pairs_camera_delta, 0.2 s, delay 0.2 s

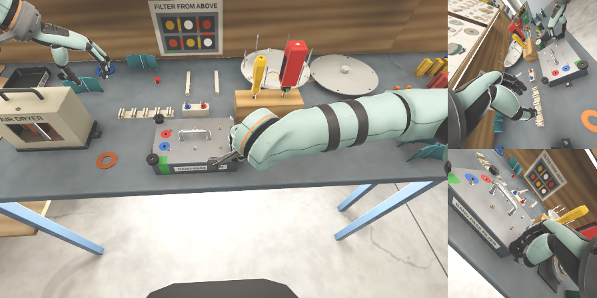R 32 13 522, 0 58 81, -14 -80 58, 16, tips 8 25 103, 20 55 105, 5 52 104. L -287 -155 474, -1 59 81, -87 39 -30, 40, tips 13 -13 105, 20 -66 105, 5 -66 105. Base. Head -3 46. Camera 1347, 1 -59 -81

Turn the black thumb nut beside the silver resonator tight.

R: position x=+0 y=+0 z=+0 rotation rx=-0.1 ry=+0.0 rz=+0.0 grip=-15 thumb thumb_x=+15 thumb_y=+17 thumb_z=-6 index index_x=-2 index_y=-10 index_z=-3 middle middle_x=+0 middle_y=-7 middle_z=-3 | L: position x=+0 y=+0 z=+0 grip=+1 thumb thumb_x=+0 thumb_y=+0 thumb_z=+0 index index_x=+0 index_y=+0 index_z=+0 middle middle_x=-1 middle_y=-1 middle_z=+0 | base forward=+0 left=+0 turn_left=+0.0
